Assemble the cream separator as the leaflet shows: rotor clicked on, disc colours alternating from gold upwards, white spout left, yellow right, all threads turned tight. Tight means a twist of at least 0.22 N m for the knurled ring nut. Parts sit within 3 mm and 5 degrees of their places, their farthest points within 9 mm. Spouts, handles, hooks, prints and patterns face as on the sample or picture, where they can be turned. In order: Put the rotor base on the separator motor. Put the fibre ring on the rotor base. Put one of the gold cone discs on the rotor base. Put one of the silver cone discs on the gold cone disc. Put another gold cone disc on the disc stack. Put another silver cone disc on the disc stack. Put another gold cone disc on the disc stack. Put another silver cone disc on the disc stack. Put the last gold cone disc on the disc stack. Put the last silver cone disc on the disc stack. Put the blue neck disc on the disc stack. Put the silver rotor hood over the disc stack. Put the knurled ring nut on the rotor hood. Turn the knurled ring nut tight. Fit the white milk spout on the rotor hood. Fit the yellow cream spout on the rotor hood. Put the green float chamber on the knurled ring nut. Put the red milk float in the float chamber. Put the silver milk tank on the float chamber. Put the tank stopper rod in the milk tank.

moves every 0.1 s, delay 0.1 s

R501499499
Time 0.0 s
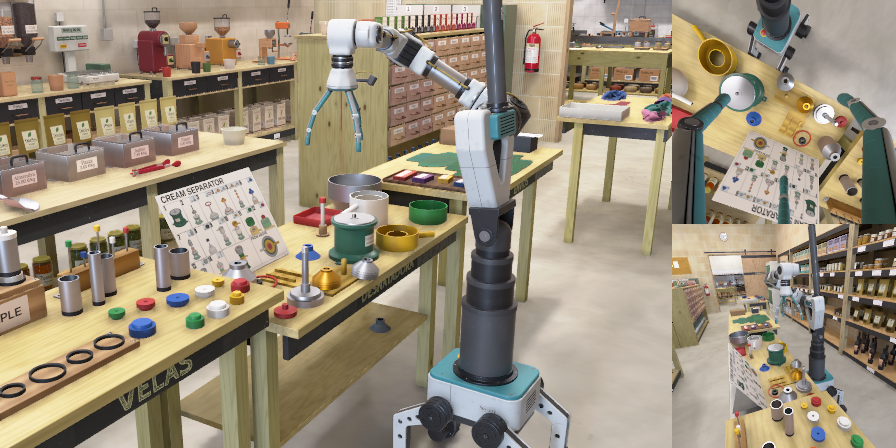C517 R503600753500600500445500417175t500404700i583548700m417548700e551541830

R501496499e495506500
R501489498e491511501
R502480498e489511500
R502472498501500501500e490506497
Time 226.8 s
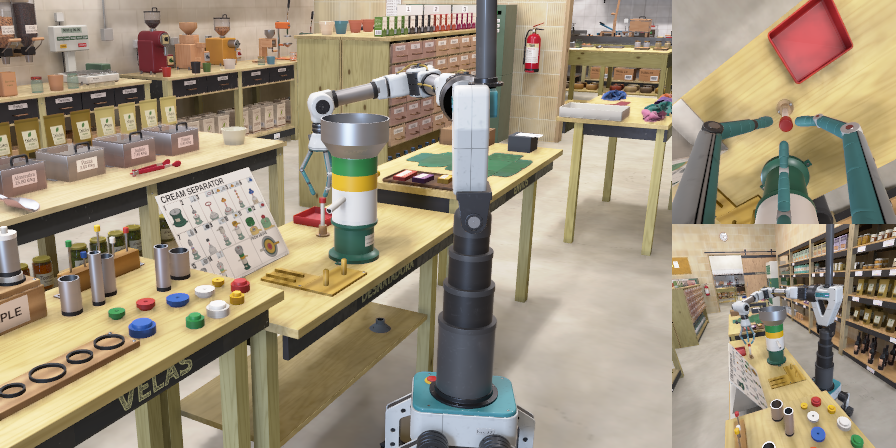C517 R486660848500600500600500493039t500474699i522513699m477513699e570570872

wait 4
R501498499
hold
hold
R502509500t500504500i497498500m504498500
R503518500t500504499i495497499m506497499
R503520500t500501500i499499500m501499500
R502513499t500502500i498498500m502499500
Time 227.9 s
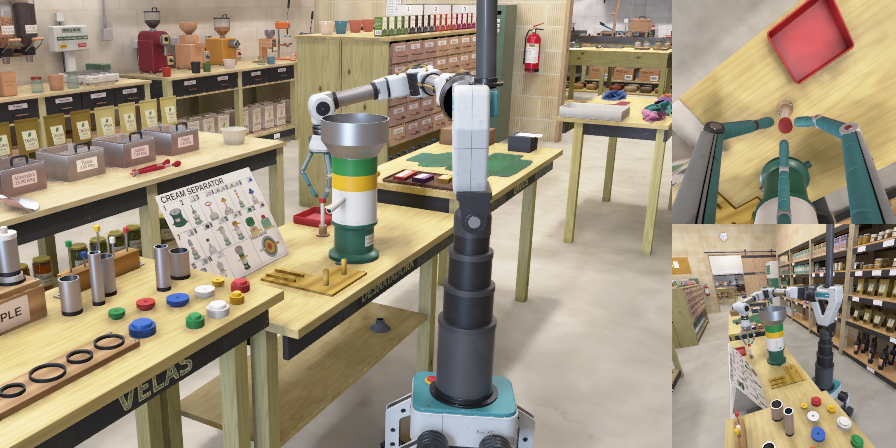C517 R486664849500600500600500493031t500477699i519511699m481511699e570571872

R501505499t500509498i490494497m510494497
Rt500501500i498499500m502499500
Rt500498501i502502501m498501501
R501499499t500496502i505503502m495503502
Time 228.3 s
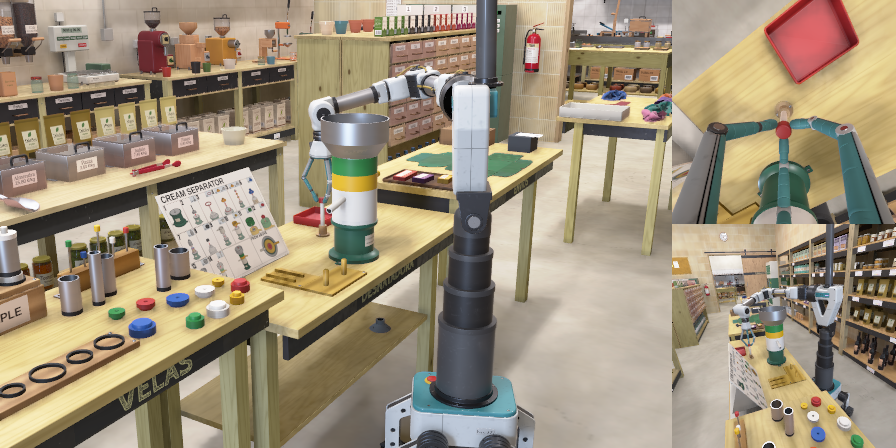C517 R487667849500600500600500493022t500482698i515508698m486508698e570571872

hold
Ri501500500
Rt500503500i498499500m502499500
Rt500506500i495497500m505497500
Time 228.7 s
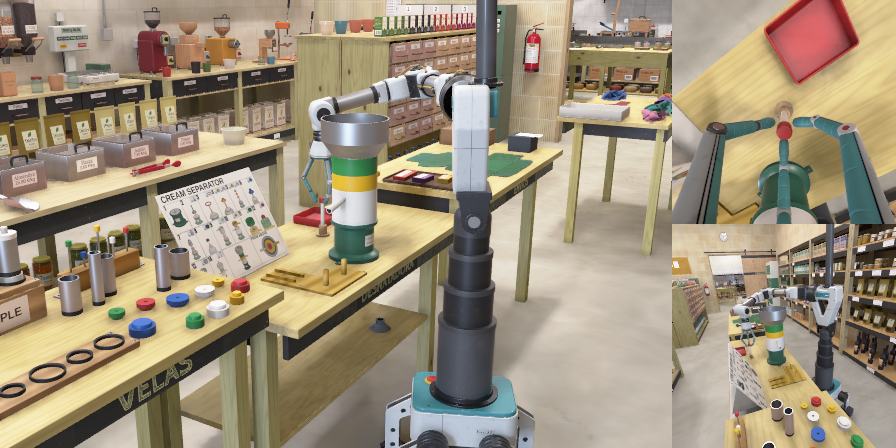C517 R487667849500600500600500493031t500478700i519511700m481511700e570571872

Rt500506500
Rt500505500i495497500m505497500
Rt500504499i496498499m504498499
Rt500510496i488493495m512493495
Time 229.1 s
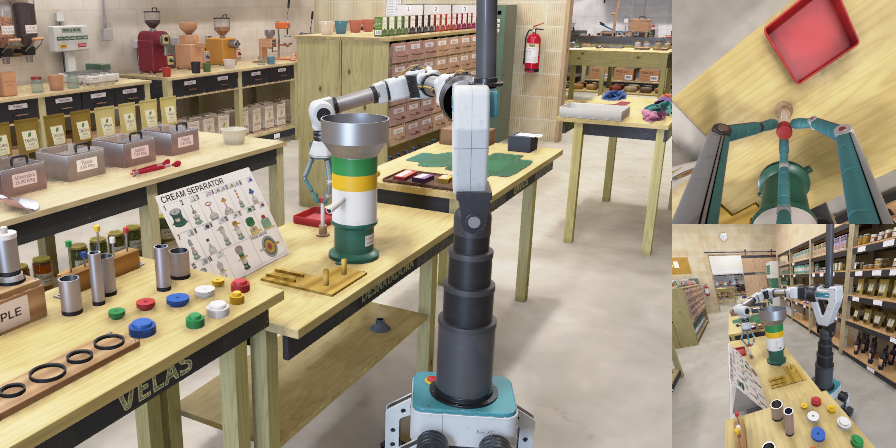C517 R487667849500600500600500493022t500483700i515509700m485509700e570571872

Rt500516493i480489491m520488491
Rt500516494i479488491m521488491
Rt500517494i479487491m521488491
Rm522488490
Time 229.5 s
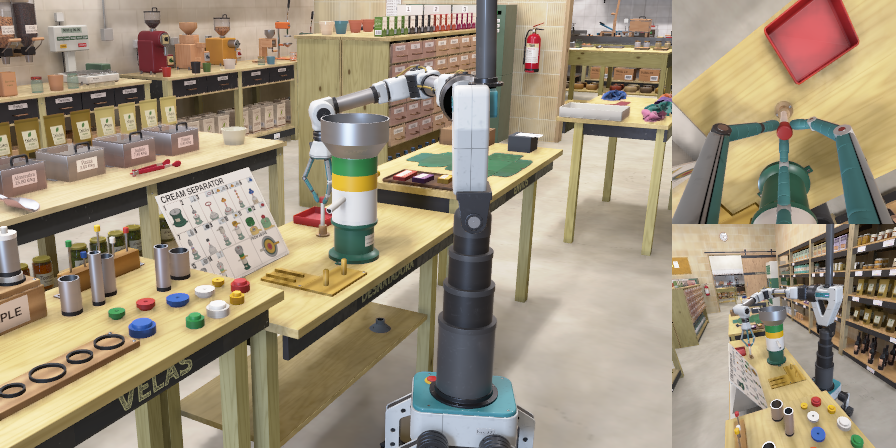C517 R487667849500600500600500493018t500485699i514509699m486508699e570571872

hold
Ri479486490
R501498498
R501492498
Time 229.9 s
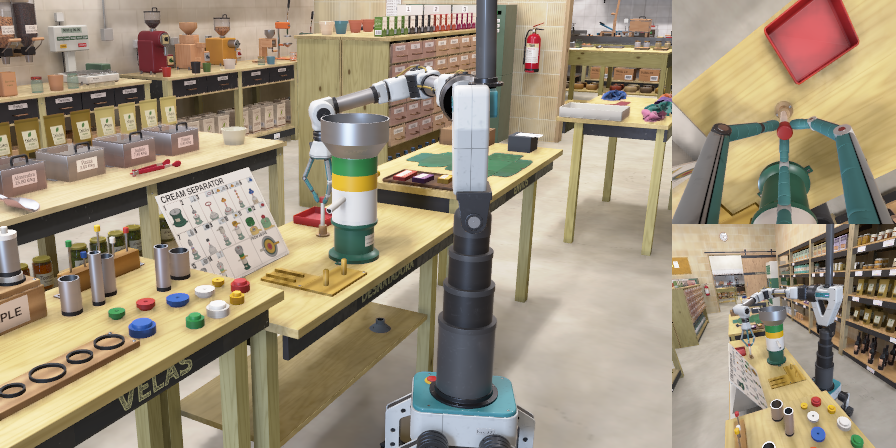C517 R487667849500600500600500493018t500486699i514508699m487508699e570571872

R501483498
R501467499
R501452499
R500440499e506486502
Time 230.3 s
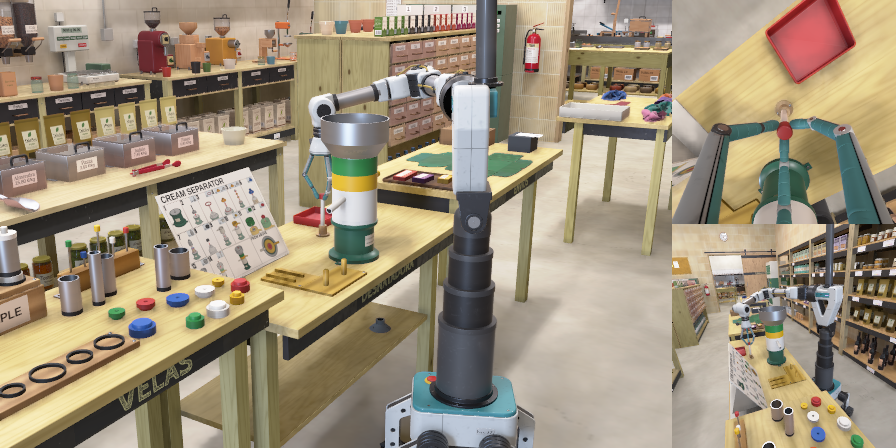C517 R487662848500600500600500493018t500485699i514508699m487508699e571571872

R501434499
R501431499
R501430498
R501430498
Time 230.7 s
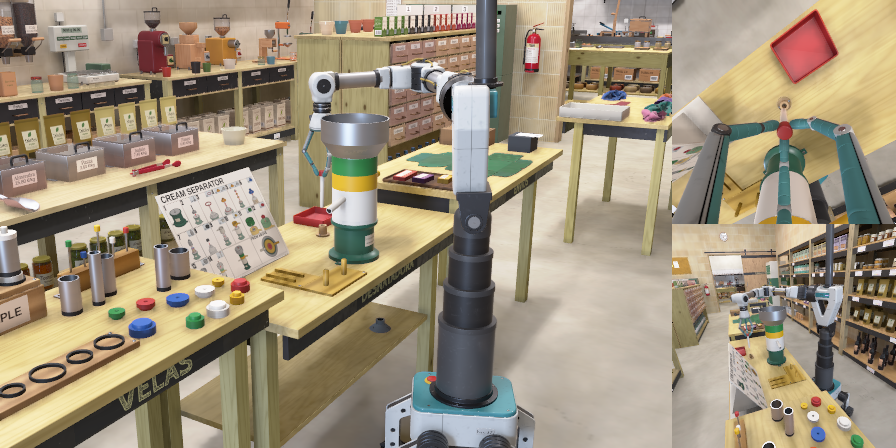C517 R487638849500600500600500493018t500486699i514508699m487508699e573565872

R500430498
R501430499
R501431499e491481496
R502431498e489479495
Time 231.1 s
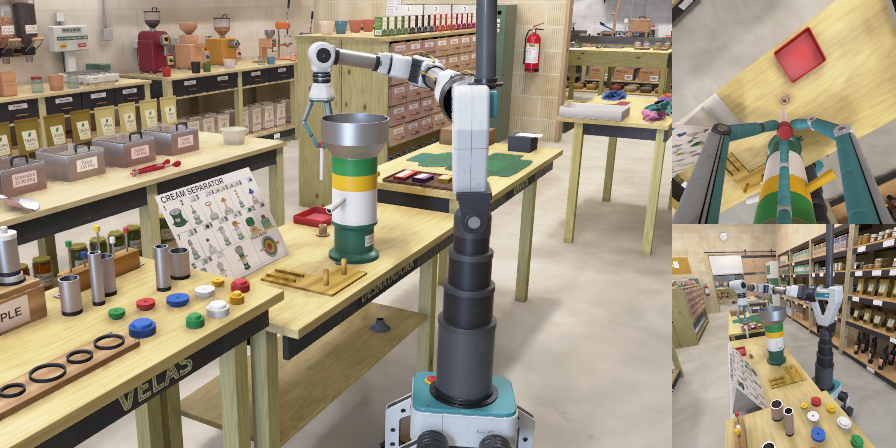C517 R487614849500600500600500493018t500486699i514508699m487508699e570560871

R501431497e488477494
R503432494
R505433490e489474492
R508435483e495464490
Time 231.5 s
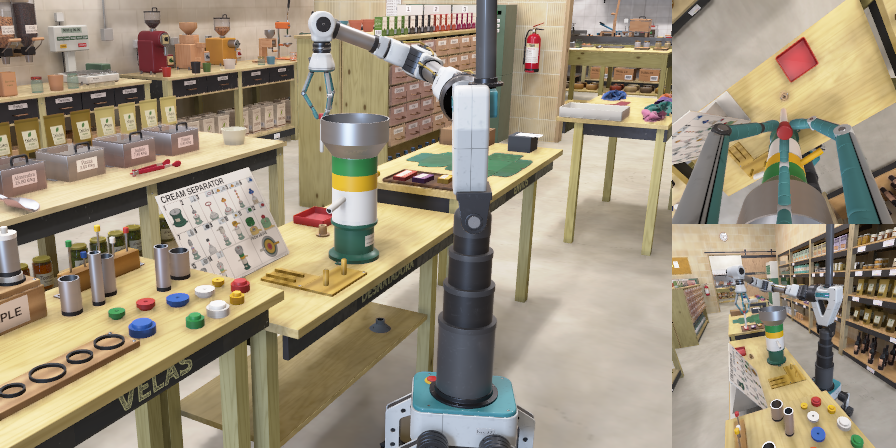C517 R487594848500600500600500493018t500486699i514508699m487508699e567553870

R512437476t500516495i477487490m521487491e502453487
R516442467e508452486
R520448460e510456486
R523455453e510463487
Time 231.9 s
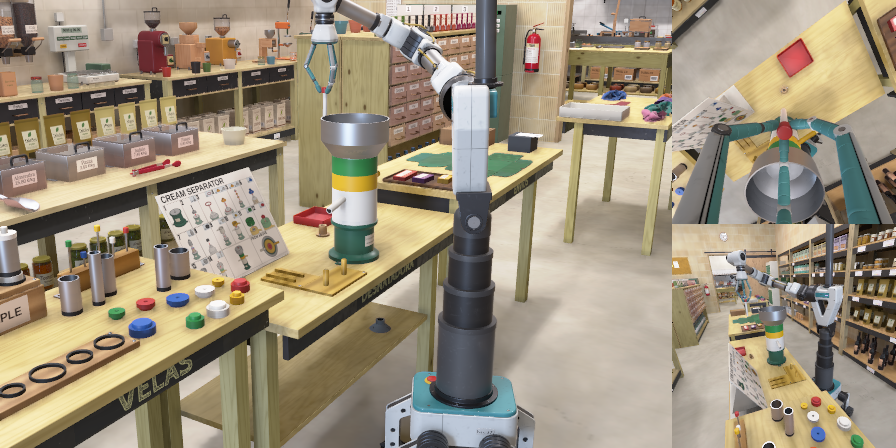C517 R490572841500600500600500493018t500485699i514508699m487508699e566538865

R525461449e509468487
R527467444e506474488
R528472442e504479489
R529479440e502482490
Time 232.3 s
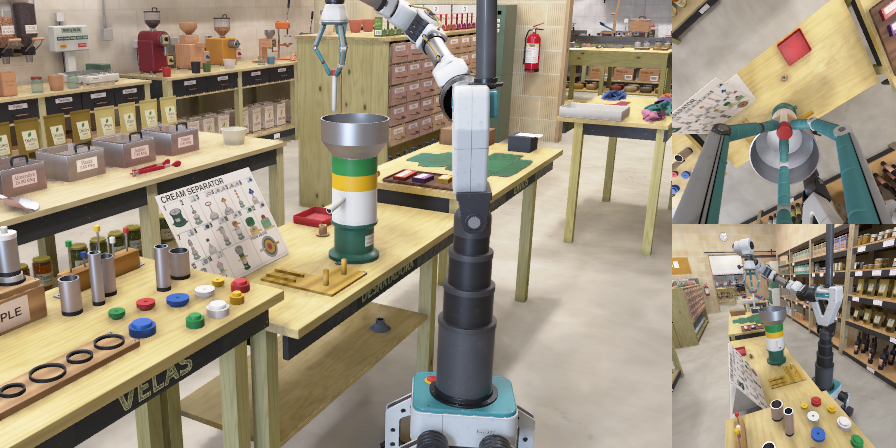C517 R499557822500600501600500493018t500485699i514508699m487508699e569523859

R530487440
R528501445
R523517453
R516534467
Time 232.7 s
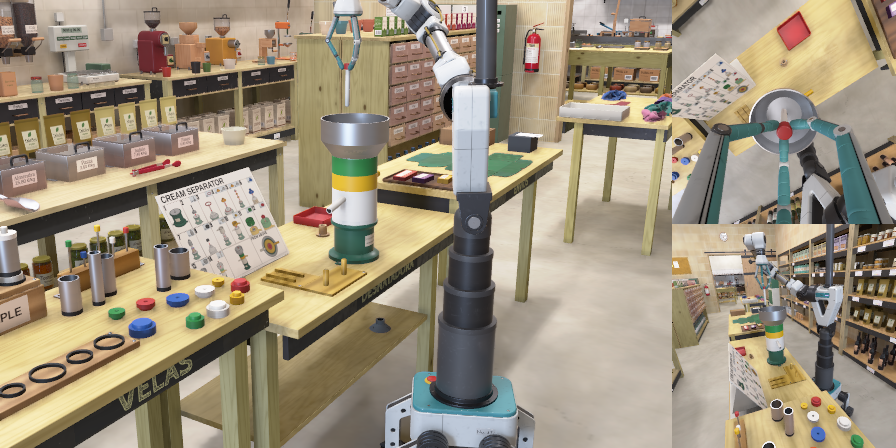C517 R508553805500600501600500493018t500485699i514508699m487508699e569519856

R509548481e503518512
R505547491
R503537497
R502521498
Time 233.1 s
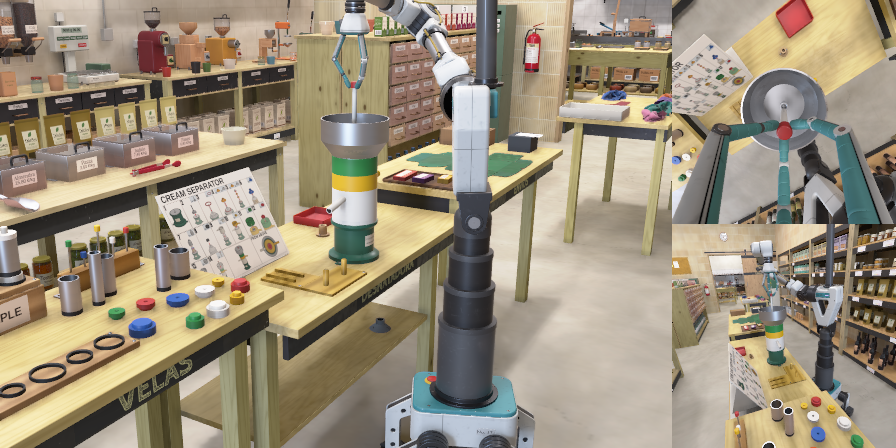C517 R512569796500600501600500493018t500485699i514508699m487508699e569523859

R501510498
Ri478486490m522488491
hold
R501499499
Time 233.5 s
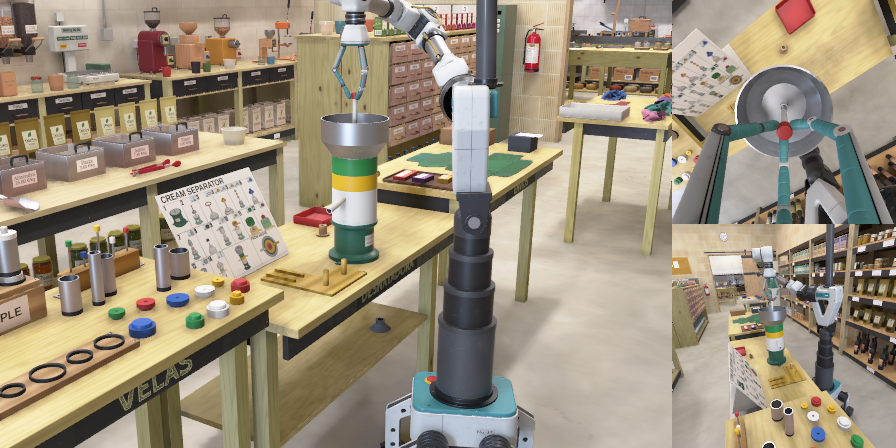C517 R512573796500600500600500493018t500485699i514508699m487508699e569525860

hold
hold
R501503498
R501508498
R501518498500500499500
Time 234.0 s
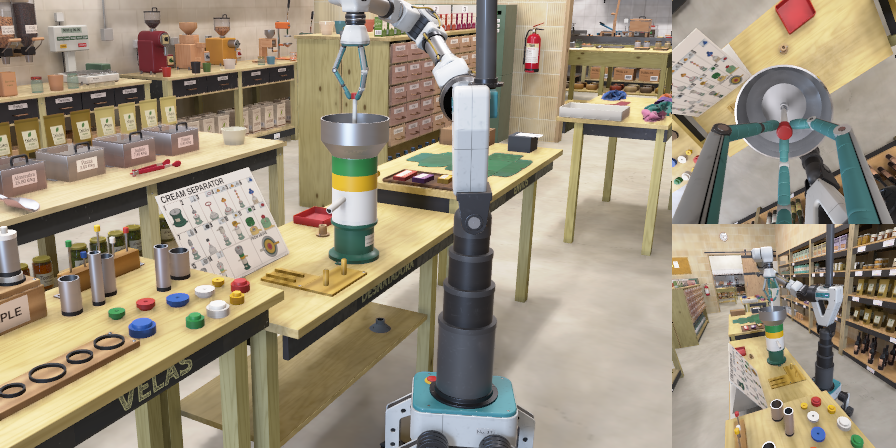C517 R512574796500600500600500493018t500485699i514508699m487508699e569525860

R500525499
R501530499
R501529499e504514508
R501522499
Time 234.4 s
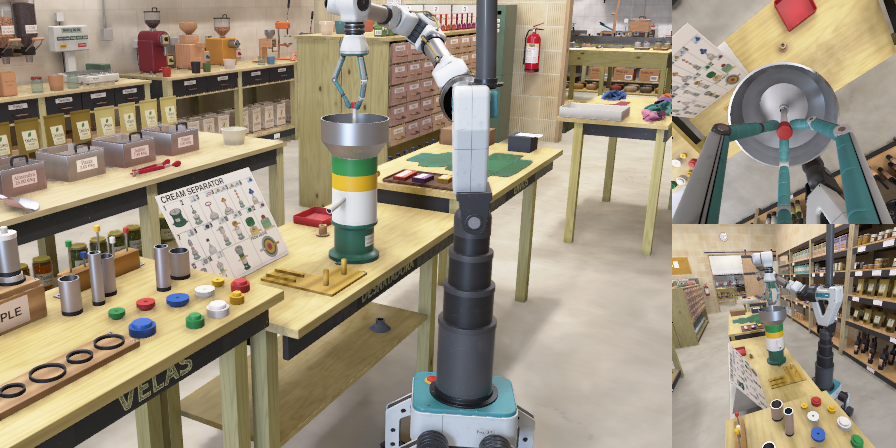C517 R512582796501600500600499493018t500485699i514508699m487508699e568528861

R501516499
R501510499
hold
R501504499
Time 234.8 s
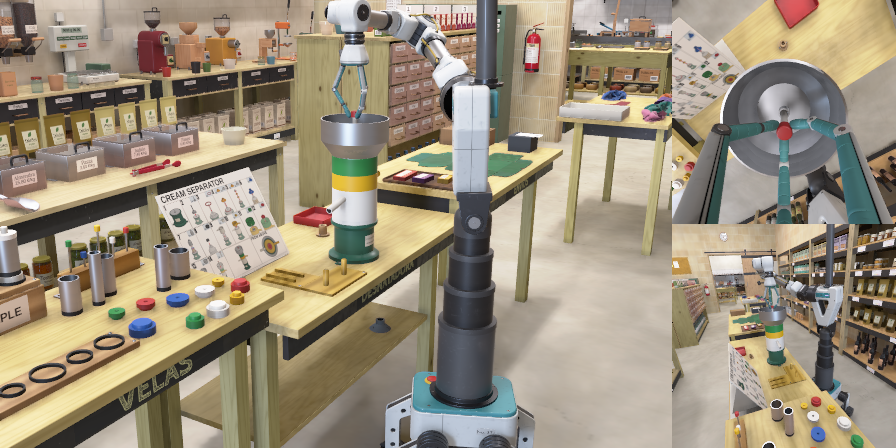C517 R512587796501600500600499493018t500485699i514508699m487508699e568530862

hold
R500504499500500500500
Rt500512496i484490493m516491493
R501503499t500504499i494496498m506497498
Rt500499500i500500501m499500500
R501502499t500499500i501500500m499500500
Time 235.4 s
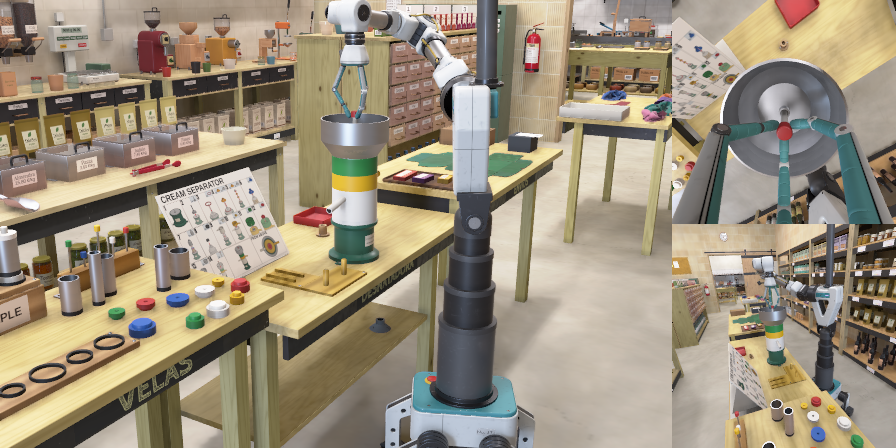C517 R512587796501600500600499493019t500485699i515508698m486508698e568530862

R501500499t500498500i501501500m498501500
R501494499t500498500i502501500m498501500
R501487499t500494500i505503500m495503500
R501474499t500489500i510505500m491505500
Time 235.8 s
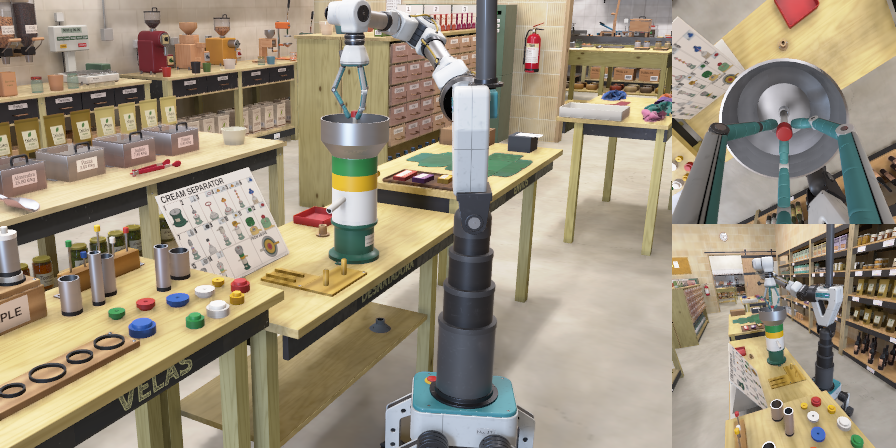C517 R512587796501600500600499493025t500482699i517510699m484509699e568530862

R501462498t500484500i513508500m487508500
R501459498t500487501i511506501m489506501
R501465498m493504501e503488495
R501476498t500498500i502501500
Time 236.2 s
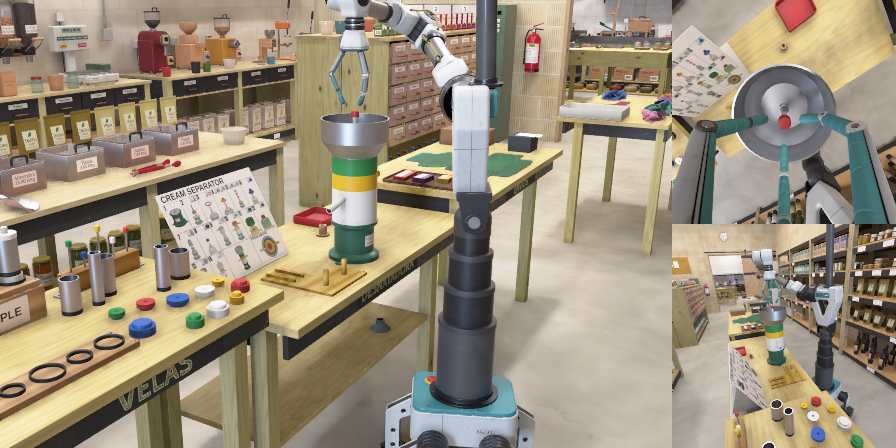C517 R512575796501600500600499493057t500465700i530517700m470517699e568527861

R501486499
hold
R501497499
hold
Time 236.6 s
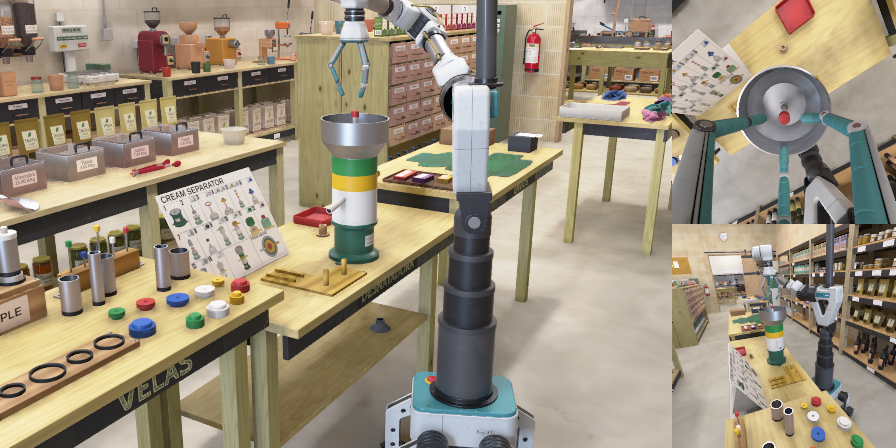C517 R512571796501600500600499493059t500464699i531518699m469518700e568524859

hold
hold
hold
hold
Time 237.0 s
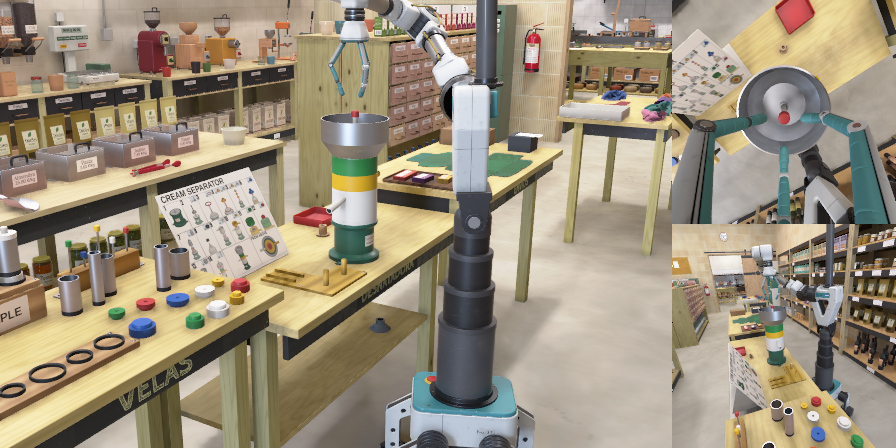C517 R512571796501600500600499493059t500464699i531518699m469518700e568524859

hold
hold
hold
hold
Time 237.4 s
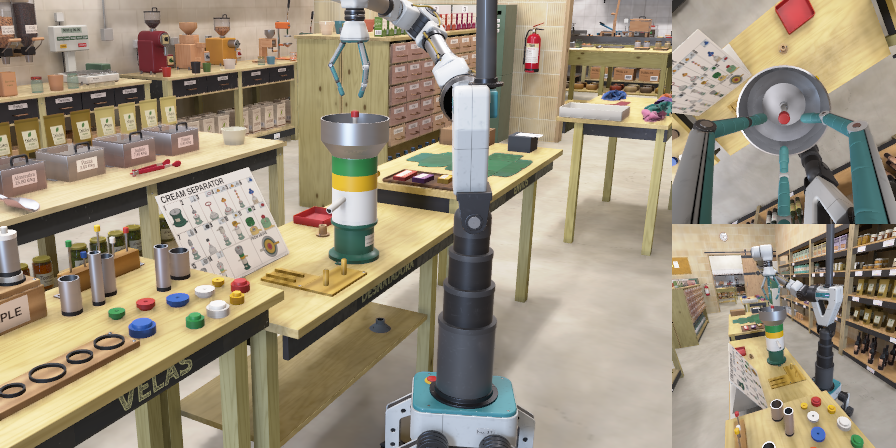C517 R512571796501600500600499493059t500464699i531518699m469518700e568524859

done
